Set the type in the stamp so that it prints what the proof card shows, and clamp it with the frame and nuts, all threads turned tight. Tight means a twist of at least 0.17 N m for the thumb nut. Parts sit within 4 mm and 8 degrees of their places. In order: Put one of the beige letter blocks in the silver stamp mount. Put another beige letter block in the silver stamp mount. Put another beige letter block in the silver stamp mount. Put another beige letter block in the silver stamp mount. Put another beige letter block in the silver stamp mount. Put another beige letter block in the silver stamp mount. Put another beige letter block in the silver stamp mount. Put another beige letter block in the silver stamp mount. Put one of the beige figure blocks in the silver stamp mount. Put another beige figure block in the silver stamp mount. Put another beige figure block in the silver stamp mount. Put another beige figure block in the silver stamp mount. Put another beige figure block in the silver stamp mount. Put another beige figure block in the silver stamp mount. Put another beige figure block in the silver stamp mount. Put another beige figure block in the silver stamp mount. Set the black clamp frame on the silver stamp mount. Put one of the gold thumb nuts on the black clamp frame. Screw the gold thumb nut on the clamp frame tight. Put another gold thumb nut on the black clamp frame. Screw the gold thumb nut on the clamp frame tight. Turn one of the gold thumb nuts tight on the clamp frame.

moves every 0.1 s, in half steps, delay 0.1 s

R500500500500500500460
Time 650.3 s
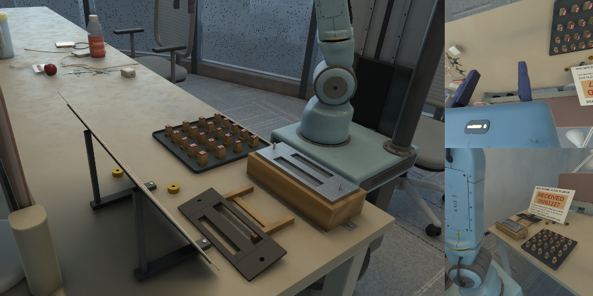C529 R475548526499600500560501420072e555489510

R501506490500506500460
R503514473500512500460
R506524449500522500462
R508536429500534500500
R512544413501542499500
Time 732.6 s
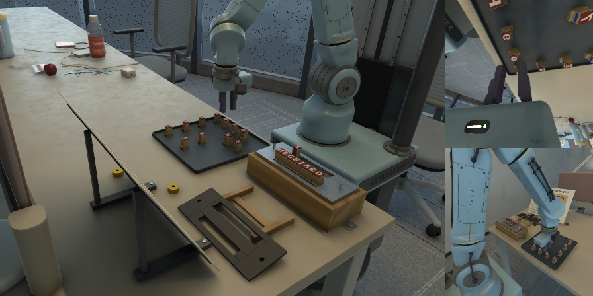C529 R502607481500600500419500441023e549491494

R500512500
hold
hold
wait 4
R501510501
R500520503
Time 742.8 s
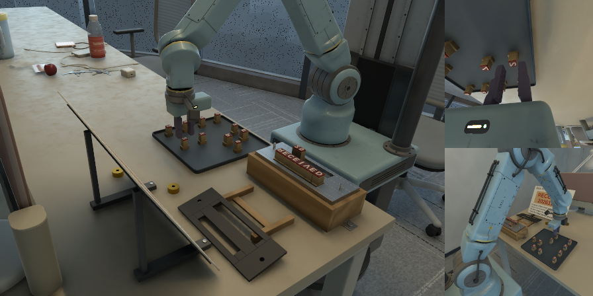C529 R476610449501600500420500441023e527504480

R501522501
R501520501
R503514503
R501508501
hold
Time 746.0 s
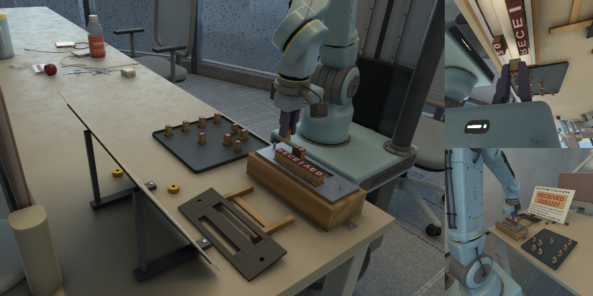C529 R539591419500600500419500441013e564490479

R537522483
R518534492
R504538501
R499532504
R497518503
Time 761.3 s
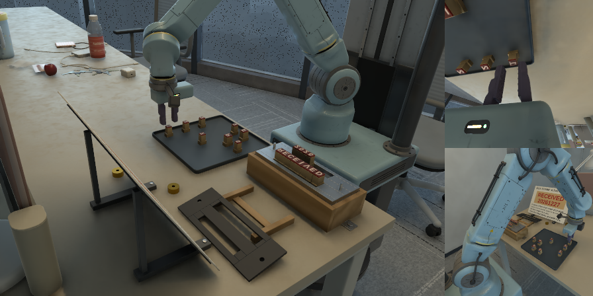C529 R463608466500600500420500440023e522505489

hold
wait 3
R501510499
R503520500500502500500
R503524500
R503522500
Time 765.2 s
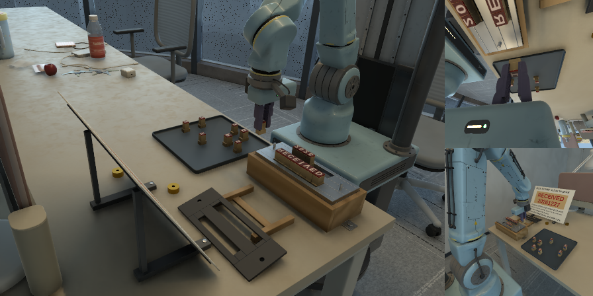C529 R526591426500600500419500441013e560490481

R589500441
R585500443e510504477
R572504452e505506477
R555508464
R536522479
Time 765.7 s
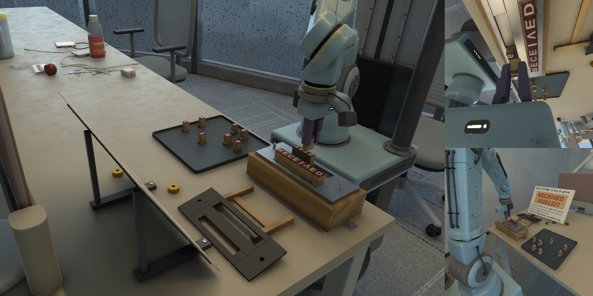C529 R547592412500600500419500441013e563491475

R517534491
R504536498
R500532503
R499518504
R499506501
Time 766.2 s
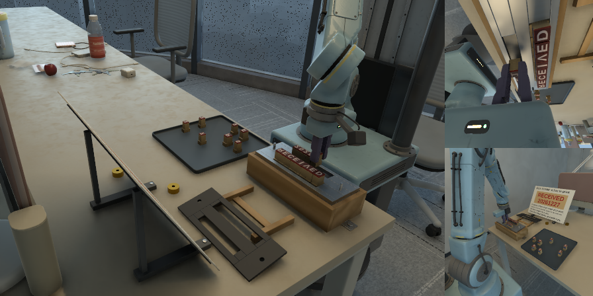C529 R549600412500600499420500441013e561493470

hold
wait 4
R499502501
R497506503
R497508503
R499510501
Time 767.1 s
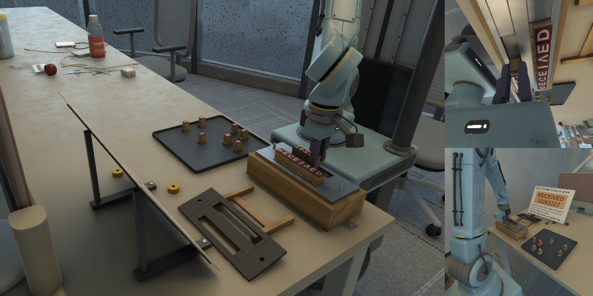C529 R549601412500600499420500441013e561493470

R500510503
R499508504
R497504503
R499504501
hold
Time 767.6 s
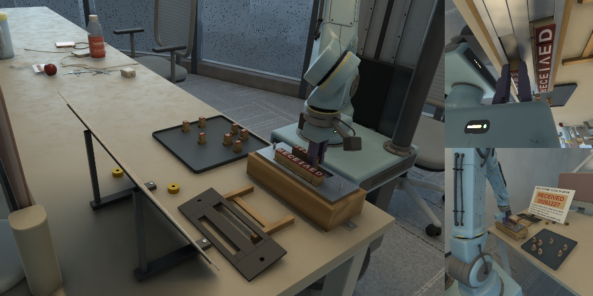C529 R549602412500600499420500441013e560494469

hold
R500502500500500500510
hold
hold
hold
hold
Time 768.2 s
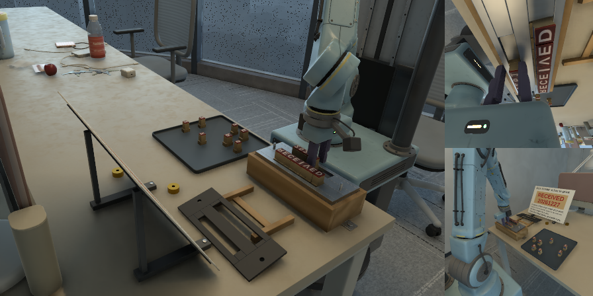C529 R549603412500600499420500441023e560494469

R499502499
R499492499
R499474499
R491456510
R474446525
R457454547
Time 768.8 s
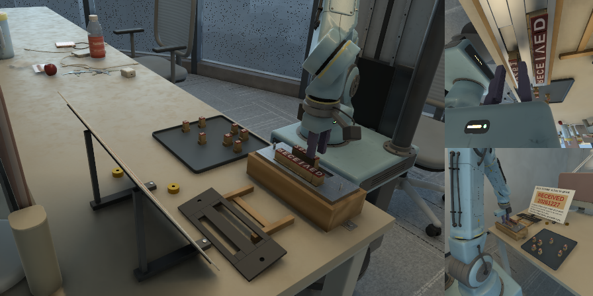C529 R546594415500600499420500441023e563491475

R442478566
R433496577
R430502579
R427500580
R430500577
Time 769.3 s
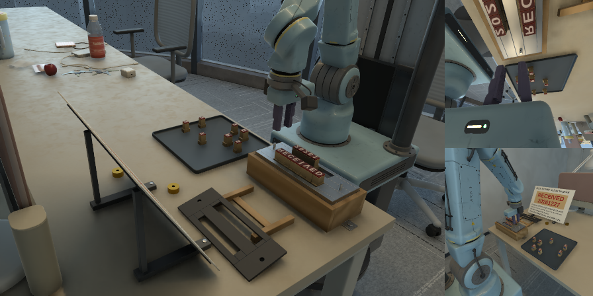C529 R528591435500600499420500441023e563488487

R431500578
R431500578
R430500579
R428500578
R428500578
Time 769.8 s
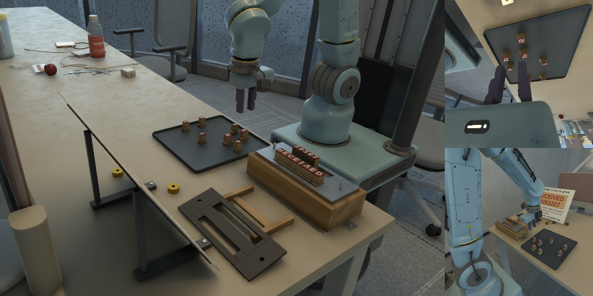C529 R508591456500600499420500440023e560488492

R428502578
R433504577
R435508574
R445518560
R458532546e454514509
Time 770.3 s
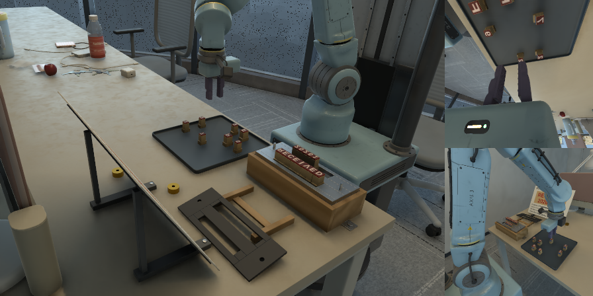C529 R490593476500600499420500440023e550491495

R470544532e452516508
R481552521
R491554510
R496546504
R500530503
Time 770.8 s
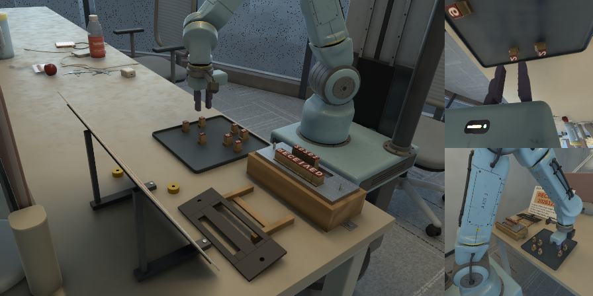C529 R485607482500600500420500440023e538495495

hold
hold
hold
hold
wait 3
R500510500
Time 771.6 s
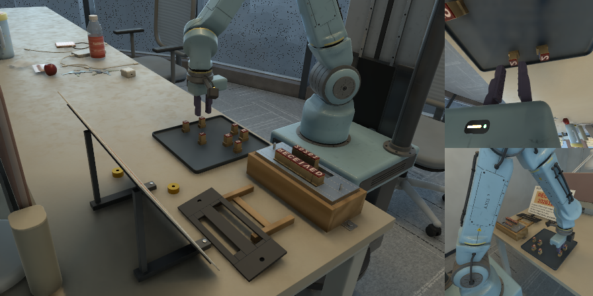C529 R485608482500600500420500441023e537496495

R501520501
R501526501
R501524501
R501520501
R501514501
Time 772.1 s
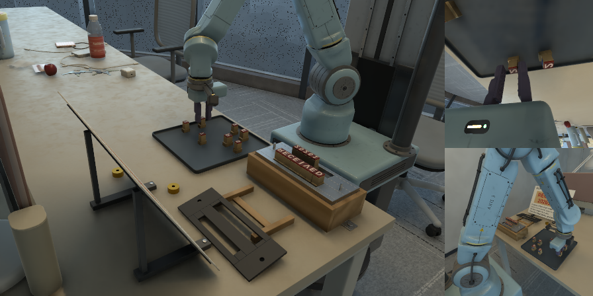C529 R485614482500600500420500441023e533498494

R501506501
hold
hold
hold
R500500500500502500484
hold
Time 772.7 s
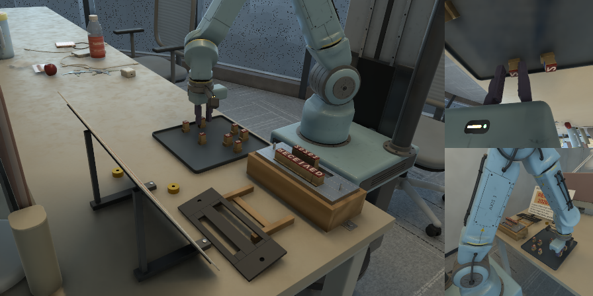C529 R485615482500600500419500441023e532498494

hold
hold
hold
hold
R500490500
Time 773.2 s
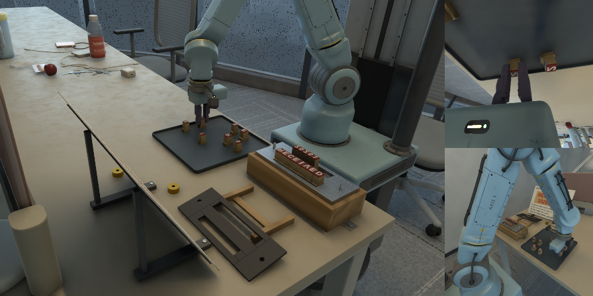C529 R485615482500600500419500441013e532498494

R500472500
R500446500
R501422499
R511412485
R530418465
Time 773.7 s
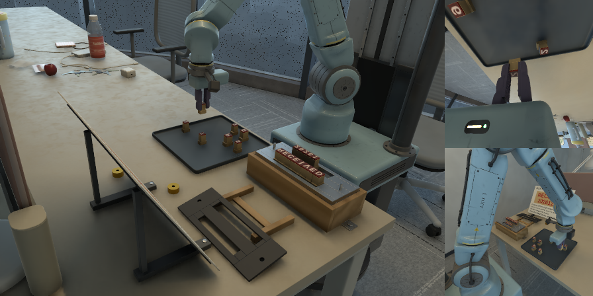C529 R487598481500600500419500441013e545492496

R549444444
R563472428
R569492422
R572498419
R572500419
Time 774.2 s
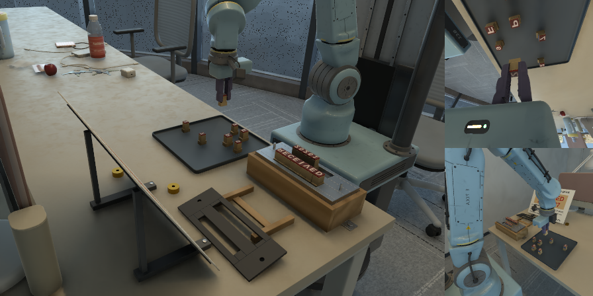C529 R504590462500600500419500441013e559488493

R571500416500498500500
R572500419
R572500419
R572500419
R570502418
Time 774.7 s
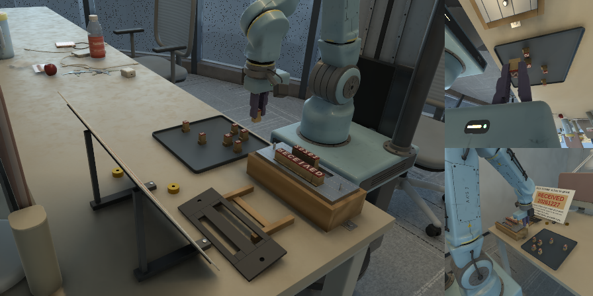C529 R524590440500600500419500441013e564488488

R570502418
R572500419
R569498422
R570500421e493510464
R563502428
